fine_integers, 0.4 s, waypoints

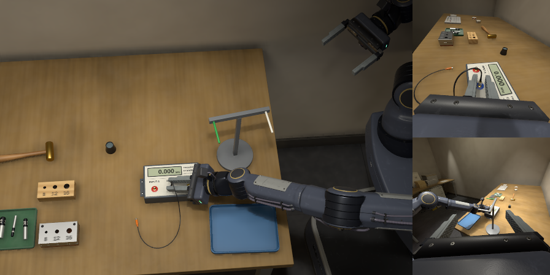R 280 -270 1191, 89 40 -22, 41 -91 1, 110. L 776 -136 867, 83 -35 -43, -38 -92 1, 17. Camera 831 564 2423, -10 -47 -88, -98 20 1
27992,-27018,119149,-22214,-4900,-17802,11000,77581,-13642,86721,24365,-4716,15424,1705

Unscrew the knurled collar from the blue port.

28011,-26960,119169,-22223,-4909,-17815,11000,77580,-13531,86684,20372,-11659,13717,1704
